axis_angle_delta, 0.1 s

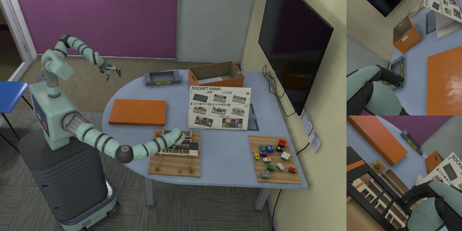R 513 -499 165, 0 1 -100, 67 74 0, 50, tips 13 9 105, 20 71 105, 6 71 105. L 459 95 334, 0 1 -100, -100 0 0, 81, tips 13 10 103, 18 -89 104, 3 -89 105. Base. Camera -185 -1336 1419, 46 57 -68, 78 -62 2

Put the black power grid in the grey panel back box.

right position: 0.0 0.4 0.2; rotation: -1.00 0.06 0.02 0.3; gripper: 3.6; thumb: 0.2 2.8 -0.6; index: -0.1 -1.6 -0.2; middle: 0.0 -1.4 -0.3
left position: 0.1 0.5 -0.1; rotation: -0.99 0.14 0.03 0.3
base: 0.6 3.1 0.1
